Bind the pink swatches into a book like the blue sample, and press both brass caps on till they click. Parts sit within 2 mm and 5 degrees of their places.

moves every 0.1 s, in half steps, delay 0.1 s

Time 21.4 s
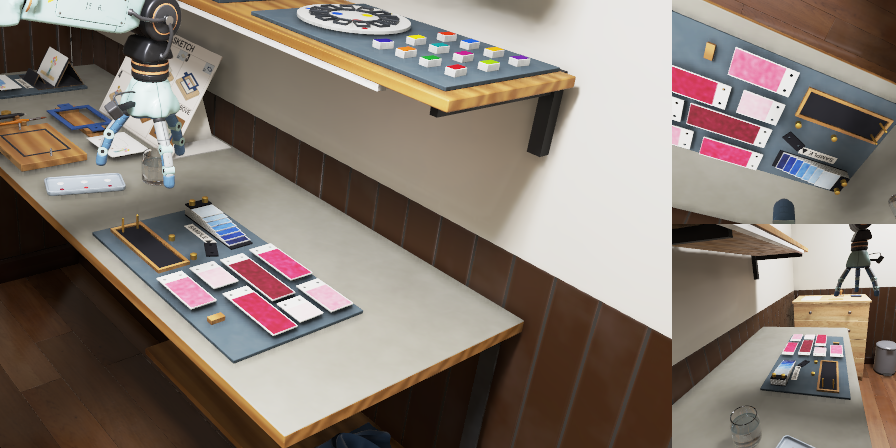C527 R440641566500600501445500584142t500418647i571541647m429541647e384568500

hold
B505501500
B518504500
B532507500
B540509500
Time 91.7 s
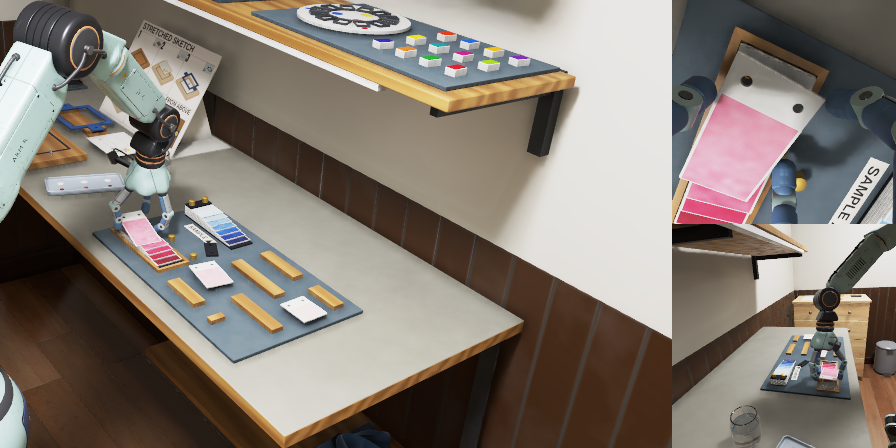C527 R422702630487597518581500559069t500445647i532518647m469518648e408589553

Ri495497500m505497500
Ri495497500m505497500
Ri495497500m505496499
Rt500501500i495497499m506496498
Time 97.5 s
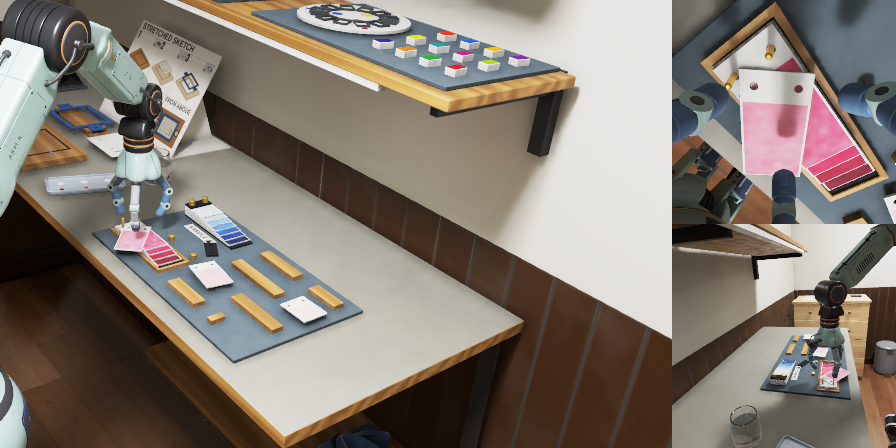C527 R421697625500600500589500455077t500453646i540523646m460523647e403588553

R498500499500538500500
R498500499500538500500
R497500501500538500500
R496500500500536500500
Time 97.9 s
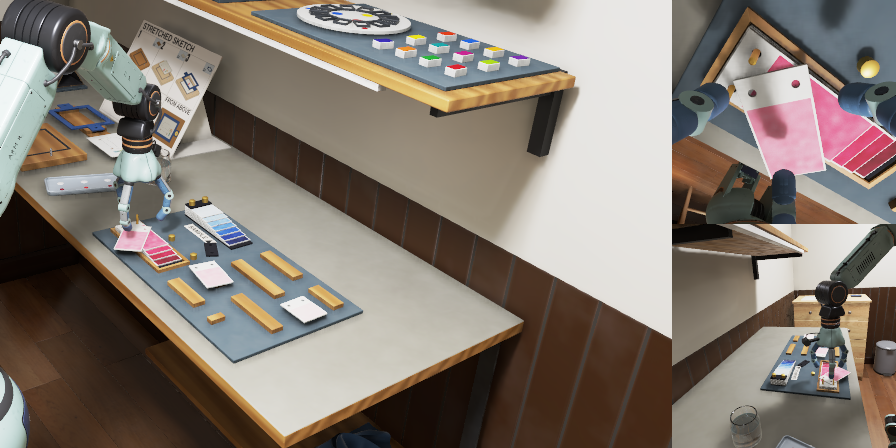C527 R420697624499600500572500430077t500453646i540523646m460523647e403587553

R496500498500536500500
R498500499500536500500
R498500499500536500500
R498500499500534500500
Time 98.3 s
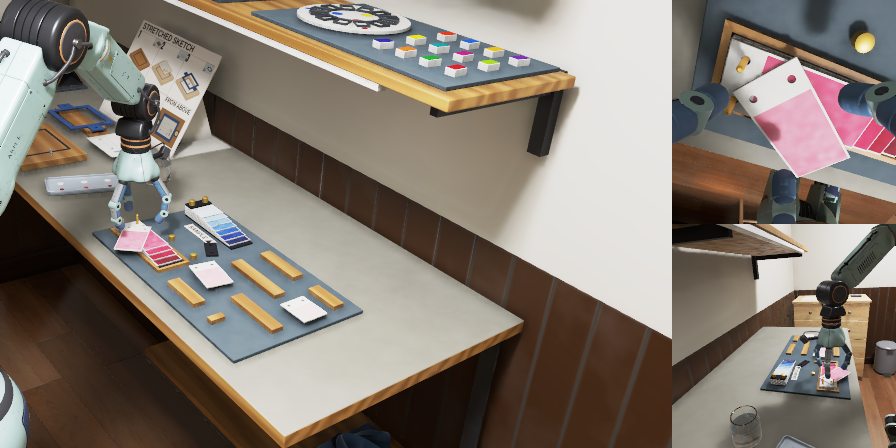C527 R420697624499600500550500413077t500453646i540523646m460523647e403587553

R498500499500534500500
R500500500500532500500
R500500500500532500500
R498500499500532500500
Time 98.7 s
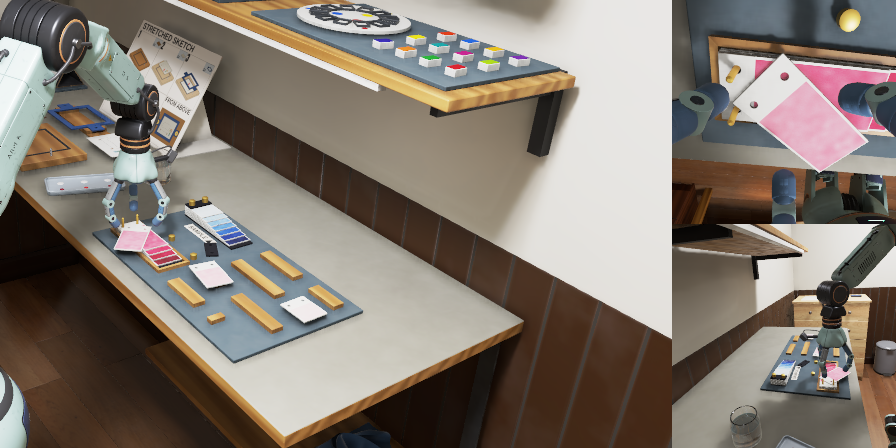C527 R419697624499600500529500404077t500453646i540523646m460523647e403587553

R498500499500530500500
R500500500500526500500
R500500500500516500500
hold
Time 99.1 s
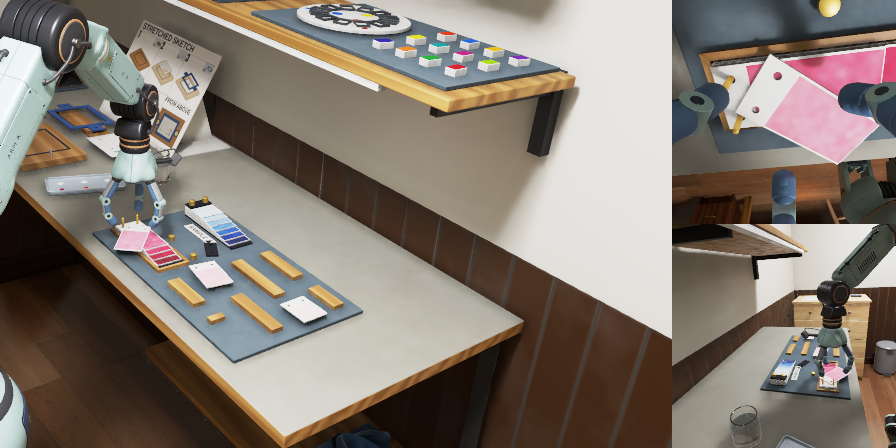C527 R419697624499600501504501400077t500453646i540523646m460523647e402587553

hold
Rt500510500
Rt500512502
Rt500512501
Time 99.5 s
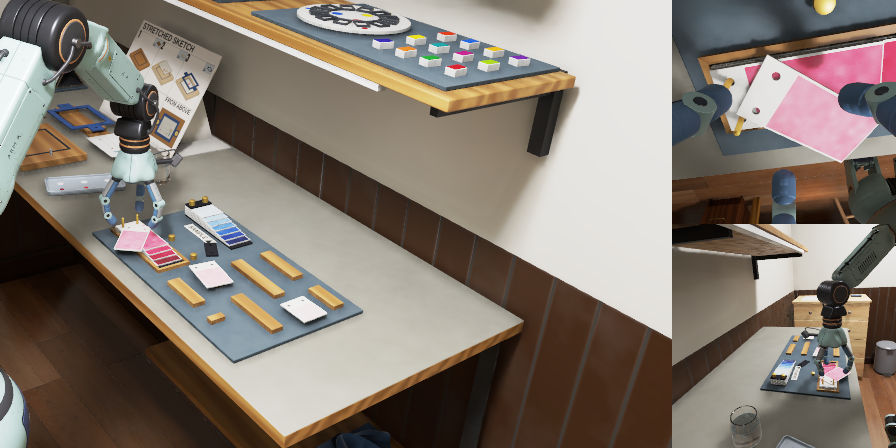C527 R419697624499600501502501400073t500458646i540523646m460523647e402587553

Rt500512501
Rt500513499
hold
hold
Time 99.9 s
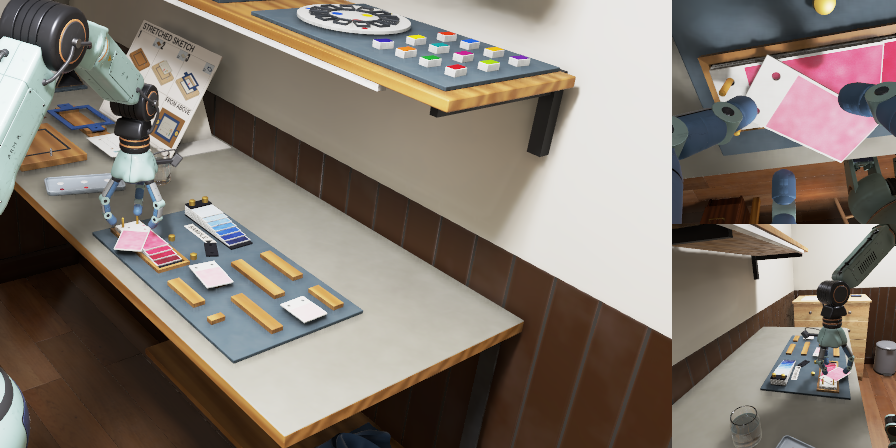C527 R419697624499600501502501400063t500474647i540523646m460523647e402587553

hold
hold
R503516499
R504532500
R502532501
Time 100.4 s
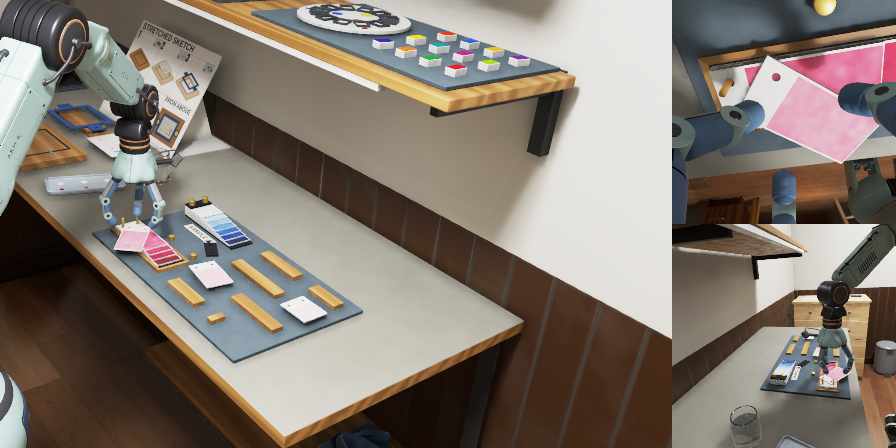C527 R419698624499600501502501400061t500477647i540523646m460523647e403587553

R500522500
R500516500
R500510500
R500508500
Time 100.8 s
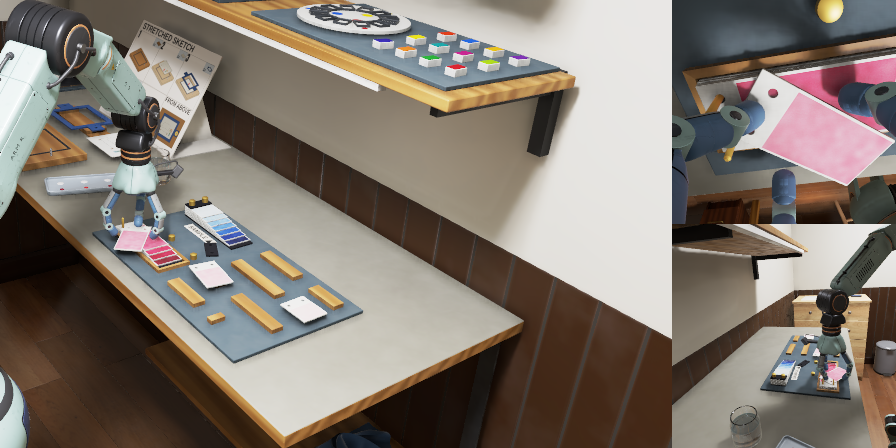C527 R420704624499600501502501400060t500478646i540523646m460523647e404589555

R501506498498500499500t500498501
R501506498t500497502
Rt500496503
Rt500497502i491495500m509495500
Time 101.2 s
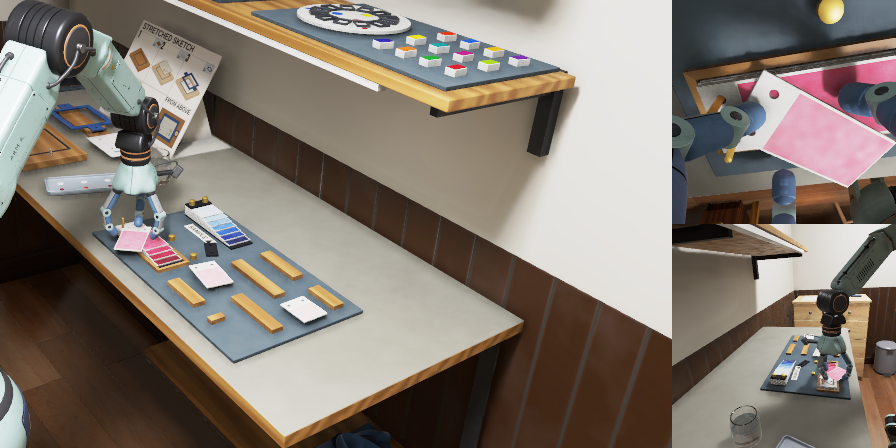C527 R420704624500600501502501400060t500478646i540523646m460523647e403589555

Rm510494500
Rt500497501i491495501m510494500
R500508500i493496500m507496499
Rt500496500
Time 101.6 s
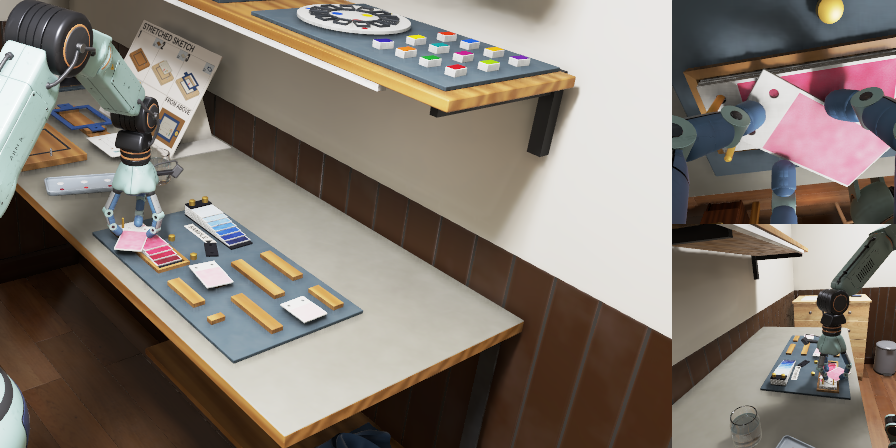C527 R420704624500600501502501400047t500478647i532518647m468518647e403589555

Rm508496499
Rt500496501i496498500m511495499
Ri494498499m512496498
Rt500497503i491497499m514497497
